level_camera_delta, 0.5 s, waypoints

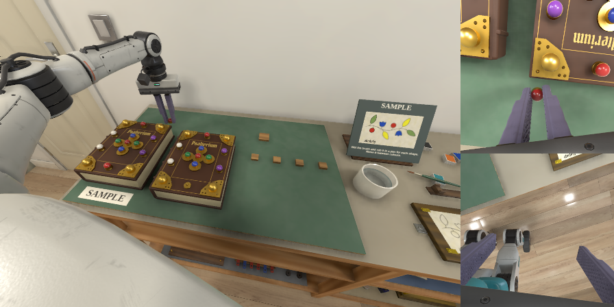R 385 184 -7, 0 100 0, 80 0 -60, 128. L -238 402 576, 0 100 0, -100 0 -9, 18. Base. Head 27 46. Camera 478, 0 72 69, 100 0 0

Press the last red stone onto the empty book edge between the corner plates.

R500500500 L536453409500500500482 B500500500
